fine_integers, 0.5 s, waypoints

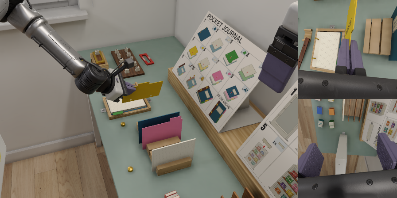R 544 33 543, -2 13 -99, 95 30 2, 94. L 394 523 186, 74 29 -61, 2 -91 -40, 1. Base. Camera 229 -244 768, 23 75 -62, 96 -30 0
54367,3300,54327,-17945,-24559,-1441,9400,39385,52306,18631,-25094,2037,-11142,71,0,0,0

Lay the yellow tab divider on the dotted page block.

54366,3291,54324,-17947,-24560,-1440,9400,36344,57661,13818,-19689,4687,-8539,35,-1,0,0
